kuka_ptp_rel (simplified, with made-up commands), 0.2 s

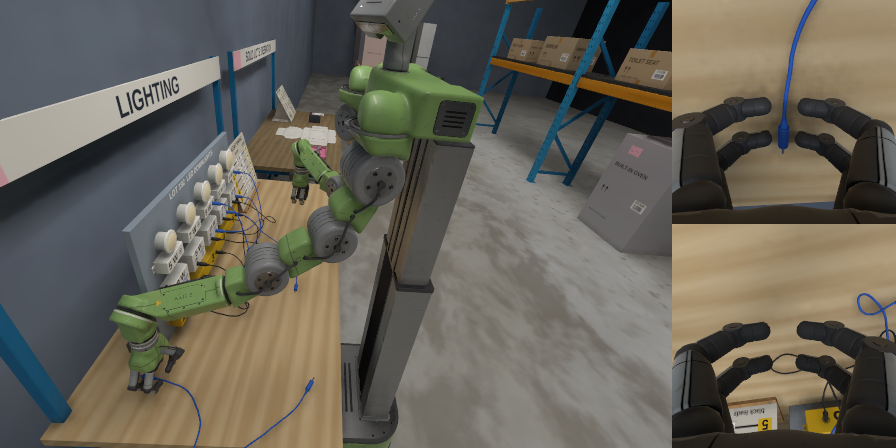R joints 57 -34 72 66 133 131 -4, 272 -484 918, 0 0 -100, 18 98 0, 22, tips 18 -19 131, 18 19 131, -18 19 131, -18 -20 131. L joints 14 25 22 31 28 -94 -83, 578 319 793, 0 0 -100, 13 99 0, 22, tips 19 19 130, 18 -19 131, -18 -19 131, -18 19 130. Torso joints 795. Base. Camera 188 811 1636, -6 -84 -54, -100 1 10

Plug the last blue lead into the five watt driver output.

R: GRIP(22.3)
L: PTP_REL {A1 -0.08, A2 1.61, A3 -2.19, A4 -1.17, A5 -0.94, A6 2.28, A7 -0.86}
L: GRIP(22.6)
